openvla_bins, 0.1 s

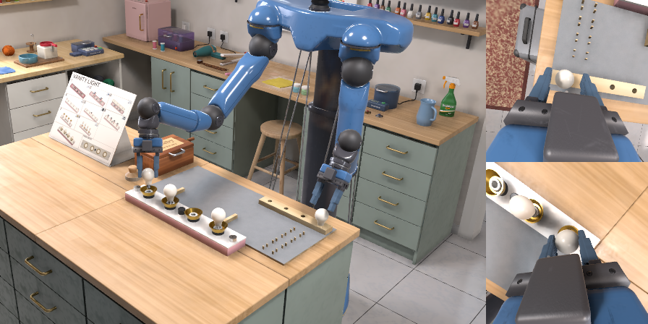R -323 41 1955, -1 100 3, -100 -1 -7, 43. L 257 136 1848, -40 92 -3, -75 -31 59, 58. Base. Camera 999, 4 -90 -43

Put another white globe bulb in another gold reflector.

128 129 128 128 128 128 98 128 128 128 128 128 128 157 128 128 128
